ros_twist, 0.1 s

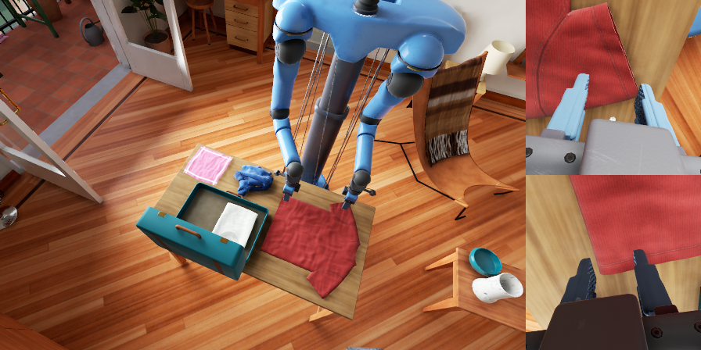R 329 -52 44, 7 0 -100, 100 -2 7, 42. L 247 242 44, 7 0 -100, -100 -1 -7, 51. Base. Camera 1011 34 1310, -50 -17 -85, -39 92 4

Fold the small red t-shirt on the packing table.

right_twist: {linear: {x: 0.000, y: 0.000, z: 0.000}, angular: {x: -0.03, y: 0.03, z: 0.02}}
right_gripper: {position: 0.042}
left_twist: {linear: {x: 0.000, y: 0.001, z: 0.000}, angular: {x: -0.04, y: -0.02, z: -0.05}}
left_gripper: {position: 0.048}
cmd_vel: {linear: {x: 0.000, y: 0.000}, angular: {z: 0.00}}
